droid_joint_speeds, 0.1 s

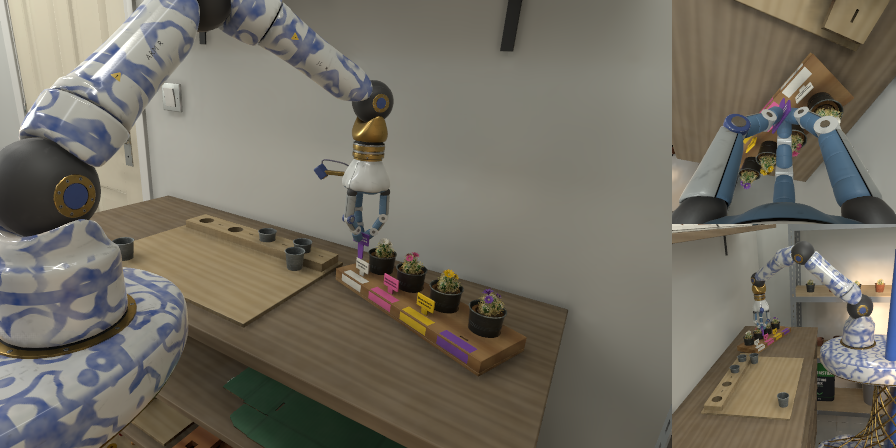R joints -8 41 -38 90 28 59 -25, 545 -154 137, -1 0 -100, 98 -21 -1, 0, tips 0 -9 147, 5 4 147, -6 4 146. Torso joints 594. Base. Camera -167 -523 435, 81 49 -33, 53 -84 5

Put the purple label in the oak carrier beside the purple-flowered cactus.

[0.48, 0.08, -0.01, -0.14, 0.03, 0.05, -0.23, 0.99, 0.000, 0.000, 0.000, 0.000, 0.000, 0.000, 0.000, 0.000, 0.000, 0.000, 0.000, 0.000, 0.00]
